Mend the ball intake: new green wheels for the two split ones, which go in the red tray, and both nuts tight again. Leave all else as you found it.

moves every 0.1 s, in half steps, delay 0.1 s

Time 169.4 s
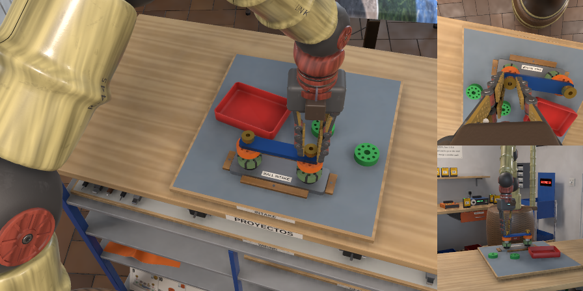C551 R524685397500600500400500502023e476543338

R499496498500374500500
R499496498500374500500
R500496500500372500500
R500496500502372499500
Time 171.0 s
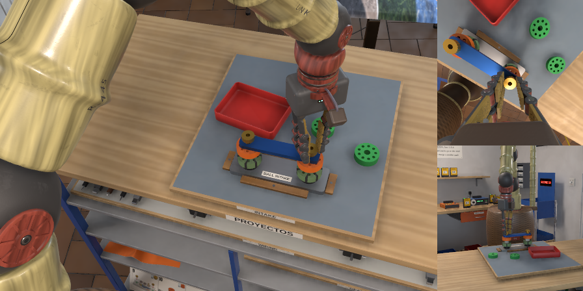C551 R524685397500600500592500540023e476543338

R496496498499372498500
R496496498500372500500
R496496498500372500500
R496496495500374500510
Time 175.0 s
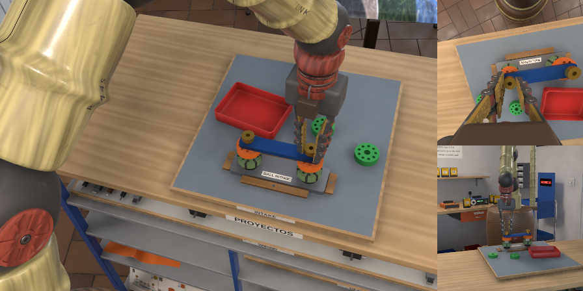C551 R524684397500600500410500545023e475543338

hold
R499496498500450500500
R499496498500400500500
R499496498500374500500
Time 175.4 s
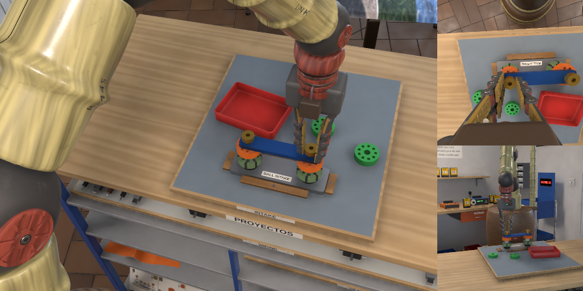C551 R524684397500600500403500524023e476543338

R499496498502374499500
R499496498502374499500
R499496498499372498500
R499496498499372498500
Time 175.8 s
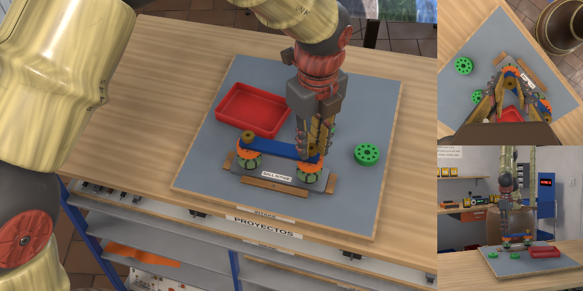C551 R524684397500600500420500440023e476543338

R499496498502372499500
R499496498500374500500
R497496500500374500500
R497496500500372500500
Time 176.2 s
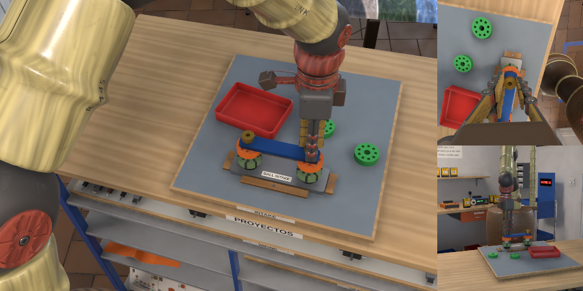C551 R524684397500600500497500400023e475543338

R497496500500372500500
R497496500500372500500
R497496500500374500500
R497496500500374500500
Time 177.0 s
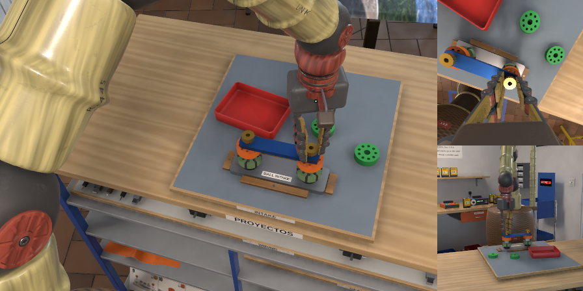C551 R524684397500600500598500519023e475543337

R496496498500372500500
R498496497500374500500
R498496497500374500500
R498496497500372500500
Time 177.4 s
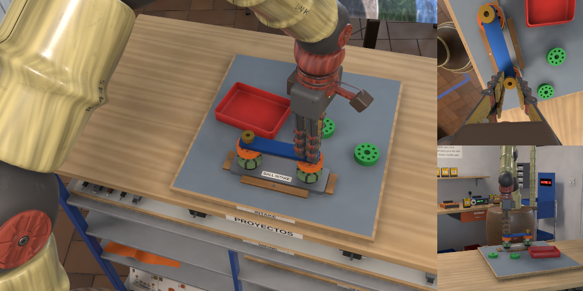C551 R524684397500600500547500588023e475543338

R498496497500372500510
R498496497500372500500
R498496497500382500500
R498496497500422500500
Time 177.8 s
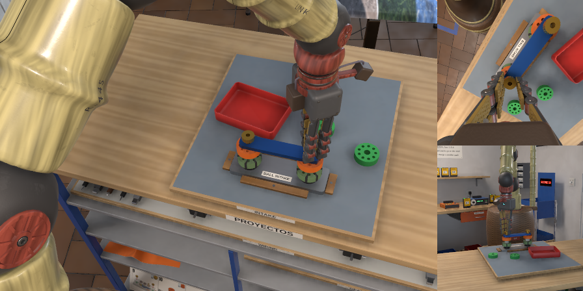C551 R524684397500600500460500592023e475543337

R499496498500476500500
R499496498502544499500
R500496500502596499500
R499496498500622500500
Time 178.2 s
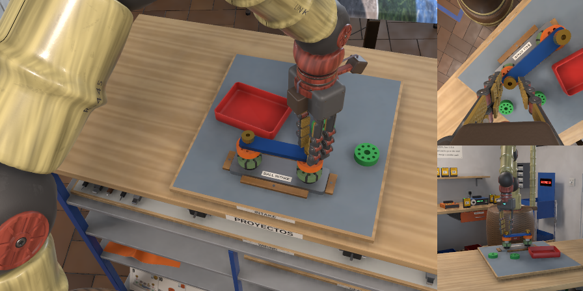C551 R524684397500600500459500591033e475543337

R499496498500628500500
R499498498500628500500
R499498498501628502500
R499496498501626502500
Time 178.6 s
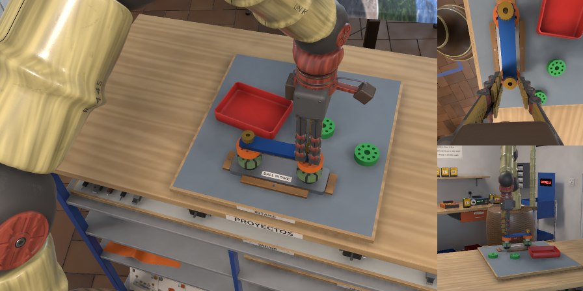C551 R524684397500600500545500589033e475543337

R500496497500626500500
R499496498500626500500
R499498498500628500500
R499496498500628500500
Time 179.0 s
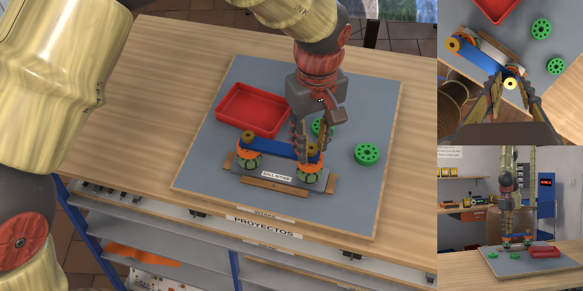C551 R524684397500600500598500521033e475543337

R499496498500628500500
R499496498500626500500
R499498498501626502500
R499498498501628502500
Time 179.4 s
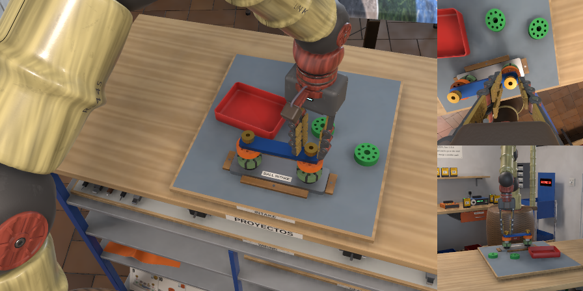C551 R524684397500600500578500437033e475544337

R499498496500628500500
R498496497500628500500
R499496498500626500500
R499496498502626499500
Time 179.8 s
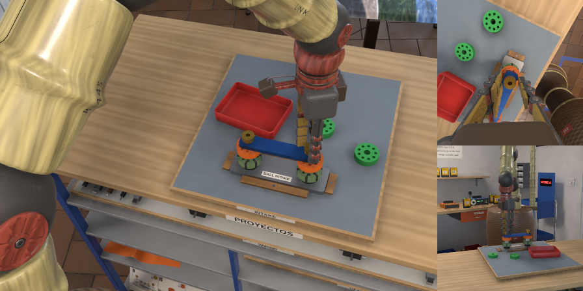C551 R524684397500600500499500400033e475544337

R499498498500628500500
R499496498500628500500
R499496498500628500500
R499496498502626499500
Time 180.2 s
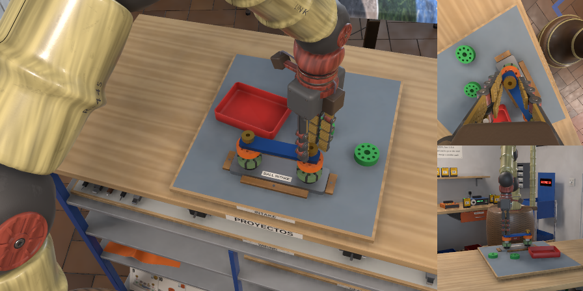C551 R524684397500600500421500438033e475544337

R498498497502626499485
R499496498501626502500
R499496498501620502500
R500496500500578500500
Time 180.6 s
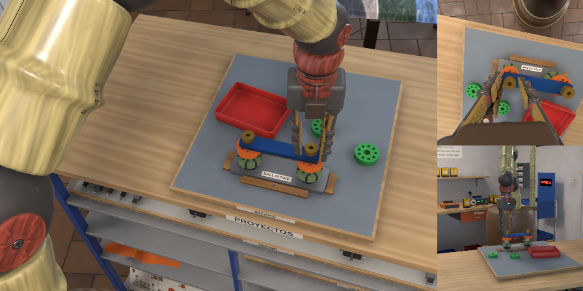C551 R524684397500600500402500522033e475544337

R499498498500532500500
hold
hold
hold
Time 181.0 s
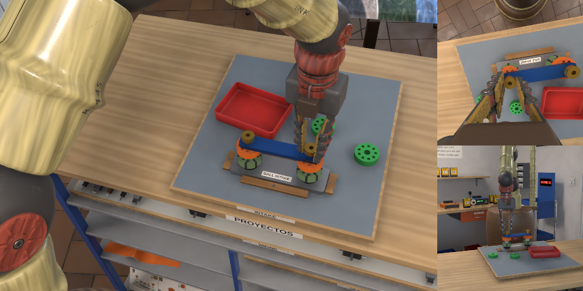C551 R524684397500600500411500545024e475544337

R499498498500500500493
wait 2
R499498498500450500500
R499496498499400498500
R499496498500374497500
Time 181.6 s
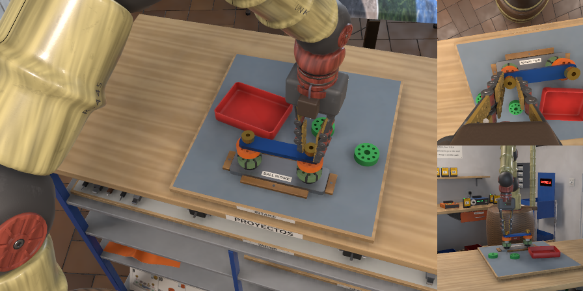C551 R524684397500600500406500535023e475544337

R499496498502374499500
R499496498500372500500
R499496498500372500500
R499496498500372500500
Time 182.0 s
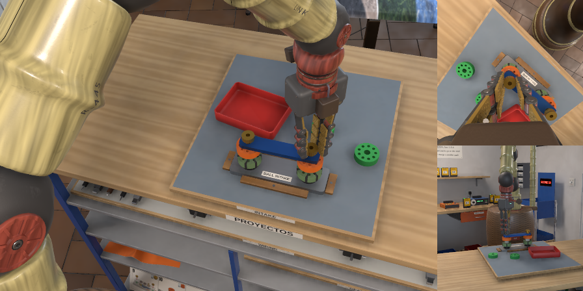C551 R524684397500600500414500449023e475544337

R500496500500374500500
R500496500500374500500
R500496500500372500500
R500496500500372500500
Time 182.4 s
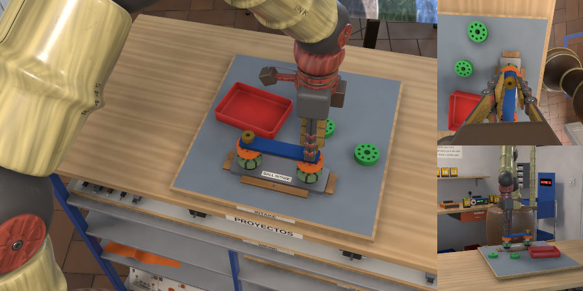C551 R524684397500600500486500401023e475544337

R497496500500372500500
R497496500499374498500
R497496500499372498500
R497496500500372500500
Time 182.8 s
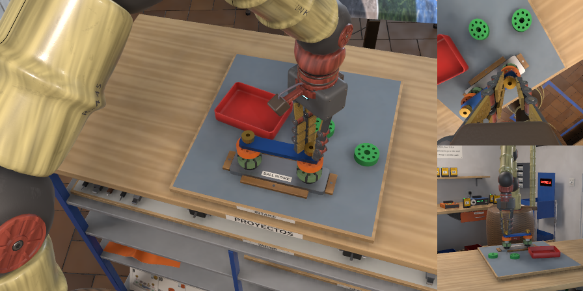C551 R524684397500600500568500427023e475544337

R497496500500372500500
R497496500502374499500
R497496500502374499500
R497496500499372498500
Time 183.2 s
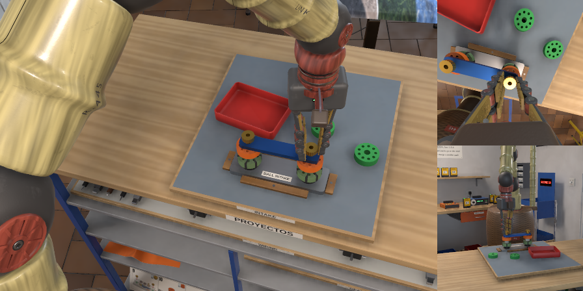C551 R524684397500600500600500508023e475544337

R497496500499372498500
R497496500500372500500
R497496500500374500500
R496496498502372499500
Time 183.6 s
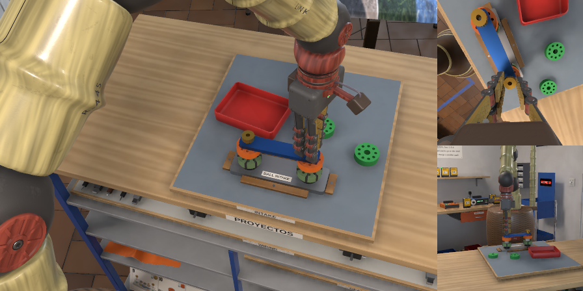C551 R524684397500600500556500583023e475544337

R498496497502372499510
R499496498500372500500
R499496498500382500500
R499496498500424500500
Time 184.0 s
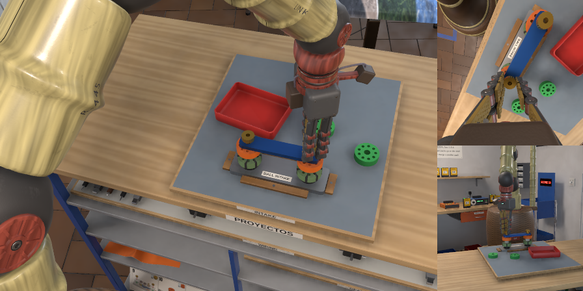C551 R524684397500600500470500595023e475544337

R499496498500476500500
R499498498500544500500
R499498498502596499500
R499496498502622499500
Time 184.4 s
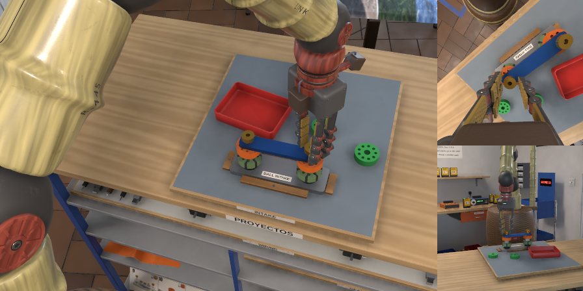C551 R524684397500600500450500587033e475544337

R498496497500626500500
R498498497501628502500
R499498498501628502500
R499496498500628500500
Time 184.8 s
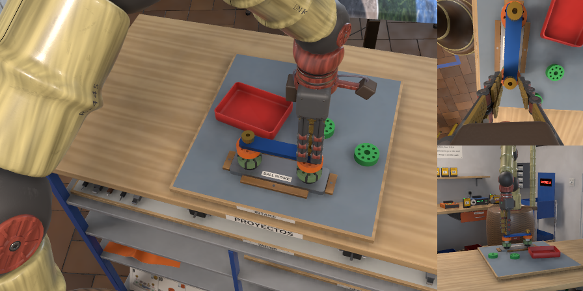C551 R524684397500600500535500594033e475544337

R499496498500626500500
R499498498500626500500
R499498498501628502500
R499496498501628502500
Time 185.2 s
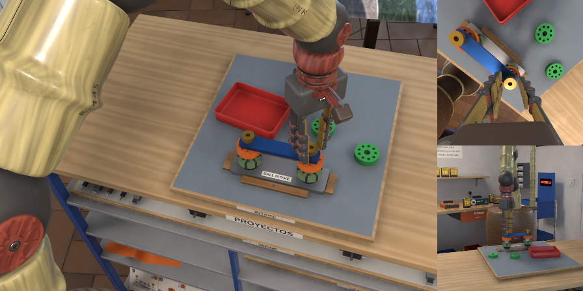C551 R524684397500600500595500532033e475544337

R500496497500626500500
R499496498500626500500
R499498498500628500500
R499498498501628502500
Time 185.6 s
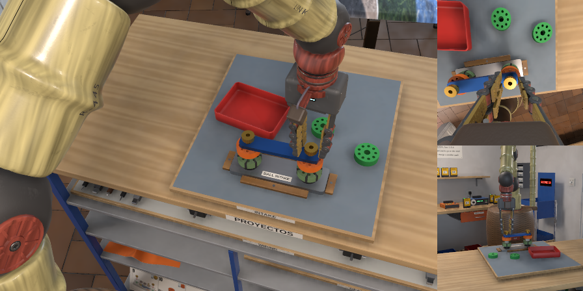C551 R524684397500600500584500446033e475544337

R498498497501626502500
R499496498500626500500
R499496498500628500500
R499496498500628500500
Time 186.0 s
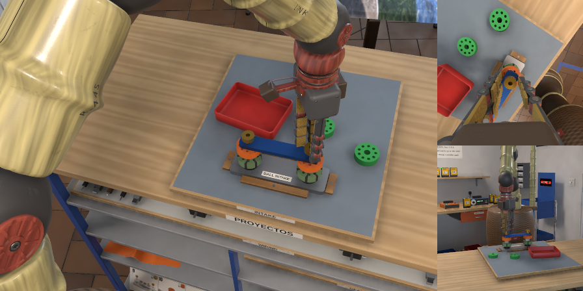C551 R524684397500600500511500401033e475544337

R499496498500628500500
R499496498500626500500
R499498498502626499500
R499498498502628499500
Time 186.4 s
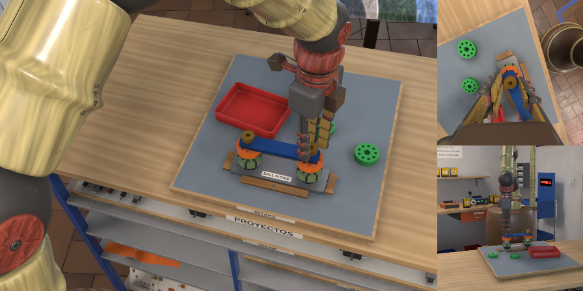C551 R524684397500600499429500430033e475544337

R499496498502628499485
R499496498501628502500
R499496498501618502500
R499498498500576500500
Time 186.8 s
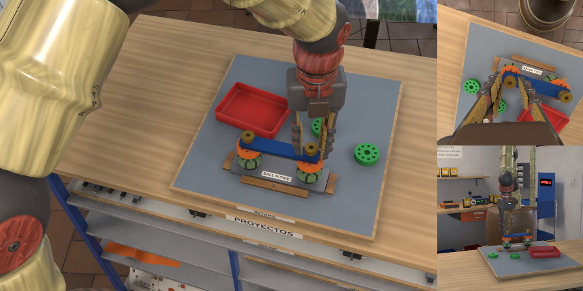C551 R524684397500600500401500512033e475544337

R499498498500532500500
Re510492513
hold
hold
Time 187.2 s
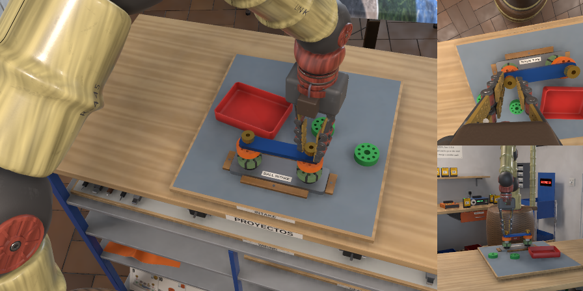C551 R524684397500600500411500545024e475544337

R498496497500498500493
R498496497500500500504
hold
hold
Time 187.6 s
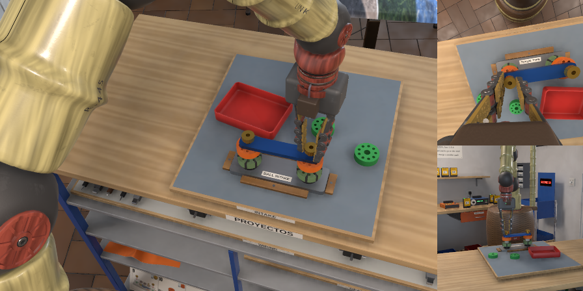C551 R524684397500600500411500545024e475543337

R499496498500450500500
R499496498499400498500
R499496498499374498500
R499496498500374500500
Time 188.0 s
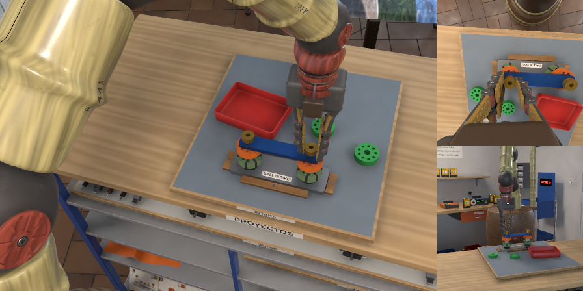C551 R524684397500600500401500514023e475543337

R499496498500372500500
R499496498500372500500
R499496498500372500500
R499496498500374500500
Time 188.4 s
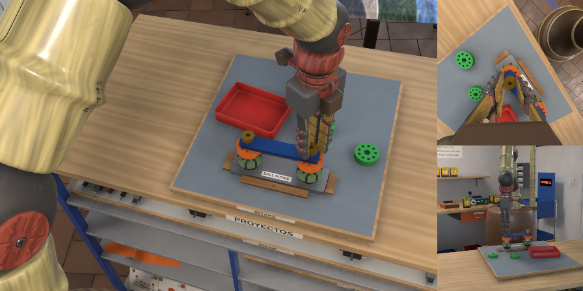C551 R524684397500600500428500431023e475543337

R500496500500374500500
R500496500500372500500
R500496500502372499500
R500496500502372499500
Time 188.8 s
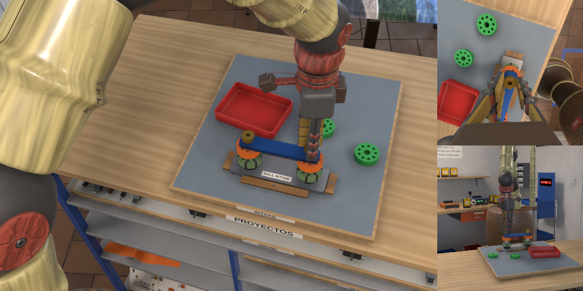C551 R524684397500600500508500400023e475543337

R500496500499372498500
R498496501499372498500
R498496501502374499500
R498496501502374499500
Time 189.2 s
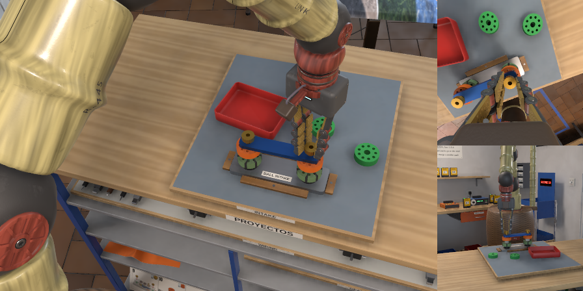C551 R524684397500600500583500444023e475543337

R498496501500372500500
R497496500499372498500
R497496500502372499500
R497496500502372499500
